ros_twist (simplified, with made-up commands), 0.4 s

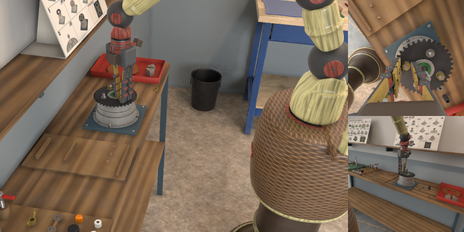R 659 20 124, 0 1 -100, 88 -48 -1, 24. Base. Camera 373 1166 800, 7 -84 -54, -99 -12 6

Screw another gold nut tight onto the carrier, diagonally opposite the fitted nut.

twist: {linear: {x: 0.003, y: -0.001, z: 0.000}, angular: {x: 0.00, y: -0.01, z: 2.04}}
gripper: {position: 0.024}
cmd_vel: {linear: {x: 0.000, y: 0.000}, angular: {z: 0.000}}
